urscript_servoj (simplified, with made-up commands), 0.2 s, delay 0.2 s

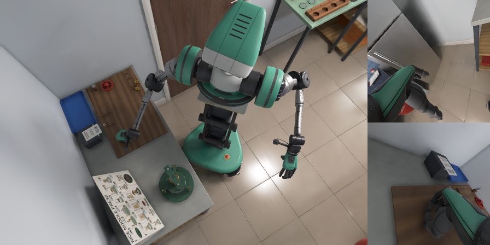R joints 3 43 -13 74 5 -71 95, 379 -550 13, 0 -1 -100, 10 -100 1, 3, tips 17 33 106, 18 59 108, 6 45 63, -10 42 56, -22 41 51. L joints -57 25 36 126 43 -46 0, 226 441 121, -1 -1 -100, -98 -18 2, 96, tips 15 12 123, 21 -101 126, 4 -106 126, -13 -107 122, -28 -104 102. Torso joints 440. Base. Camera 711 93 1609, -34 -18 -92, -35 93 -5
right: servoj([0.0445, 0.7475, -0.2241, 1.2909, 0.0898, -1.2458, 1.6654])
right: rq_move(246)
right: set_thumb([0.017, 0.033, 0.106])
right: set_index([0.018, 0.059, 0.108])
right: set_middle([0.006, 0.045, 0.063])
right: set_ring([-0.010, 0.042, 0.056])
right: set_little([-0.022, 0.041, 0.051])
left: servoj([-0.9872, 0.4444, 0.6272, 2.2044, 0.7591, -0.7999, 0.0070])
left: rq_move(0)
left: set_thumb([0.015, 0.012, 0.123])
left: set_index([0.021, -0.101, 0.126])
left: set_middle([0.004, -0.106, 0.126])
left: set_ring([-0.013, -0.107, 0.122])
left: set_little([-0.028, -0.104, 0.102])
set_torso([0.440])
set_base([0.000, 0.000, 0.0000])

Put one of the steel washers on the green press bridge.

right: servoj([0.0201, 0.7745, -0.1968, 1.3584, 0.1142, -1.2927, 1.6526])
right: rq_move(255)
right: set_thumb([0.018, 0.035, 0.105])
right: set_index([0.018, 0.057, 0.107])
right: set_middle([0.006, 0.044, 0.066])
right: set_ring([-0.010, 0.042, 0.059])
right: set_little([-0.021, 0.041, 0.053])
left: set_index([0.021, -0.105, 0.125])
set_base([0.000, 0.000, 0.0002])
